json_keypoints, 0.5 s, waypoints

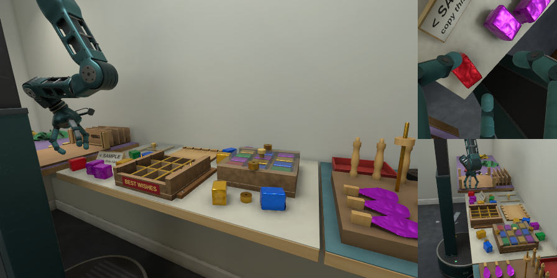R 102 11 96, -9 -43 -90, -95 -24 21, 73, tips 0 -45 152, 39 22 153, -39 22 152. Base. Camera -318 -777 261, 87 44 -21, 44 -90 -4
{"arm": {"points": [113.2, 62.5, 203.8, 146.0, 22.6, 86.0, 58.3, -0.1, 105.7], "thumb": [0.0, -44.5, 152.4], "index": [38.8, 22.4, 152.6], "middle": [-38.6, 22.3, 152.1]}, "base": [0.0, 0.0, 0.000]}

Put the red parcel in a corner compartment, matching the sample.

{"arm": {"points": [113.9, 64.0, 173.8, 146.1, 24.0, 55.8, 58.0, 2.2, 75.8], "thumb": [0.0, -43.6, 152.4], "index": [38.0, 21.9, 152.6], "middle": [-37.7, 21.7, 152.1]}}
